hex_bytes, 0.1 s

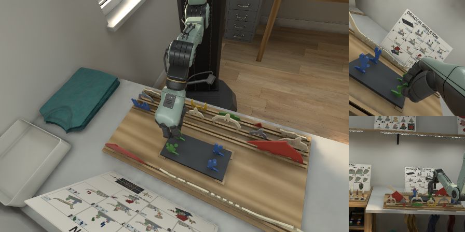R -70 558 292, -3 100 -7, -43 -7 -90, 0, tips 19 45 148, 30 64 150, 8 64 150, -13 52 68. Base. Camera 656, -12 84 53, 99 14 0

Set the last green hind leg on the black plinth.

7FD7FA814800800800FFF800800800800800800800800800800800800800800800
